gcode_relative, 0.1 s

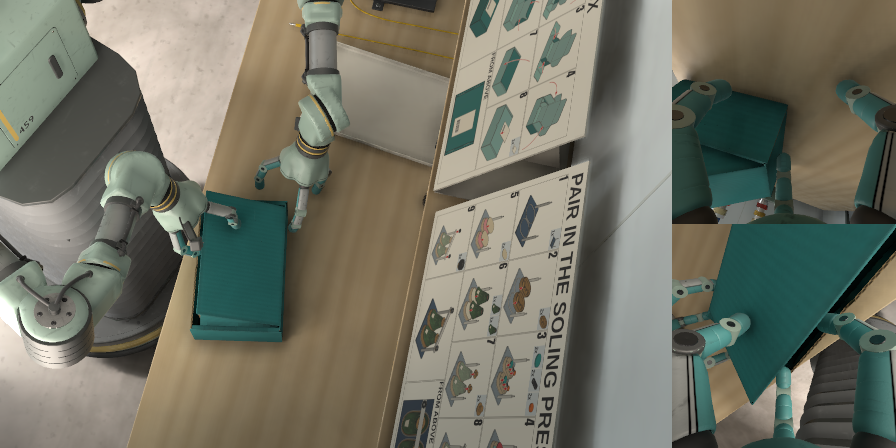R 406 26 116, 35 22 -91, -77 -48 -42, 74, tips 0 -46 147, 39 22 147, -39 22 147. L 477 171 44, -5 -39 -92, 37 85 -37, 111, tips 0 64 147, 55 -32 147, -55 -32 147. Base. Camera 842 -336 1593, -16 31 -94, 84 54 4

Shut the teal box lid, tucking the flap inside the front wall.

T1 G91 G1 X0.0 Y0.0 Z0.0 A0.0 B0.0 C0.0 S71.2
T2 G91 G1 X0.0 Y0.0 Z0.0 A0.0 B0.0 C0.0 S111.5
